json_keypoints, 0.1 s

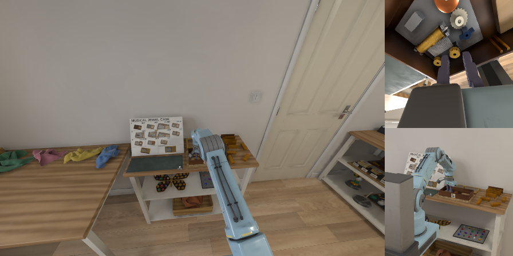R 730 69 855, 0 0 -100, -41 -91 -1, 25. Base. Camera 29 176 1536, 85 -8 -52, -10 -100 0
{"arm": {"points": [729.7, 68.8, 975.1, 739.5, 89.7, 855.3, 721.1, 49.1, 855.0]}, "base": [0.0, 0.0, 0.000]}

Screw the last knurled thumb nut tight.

{"arm": {"points": [724.1, 69.2, 975.1, 722.5, 92.1, 855.3, 726.1, 47.7, 855.0]}, "base": [0.0, 0.1, 0.000]}
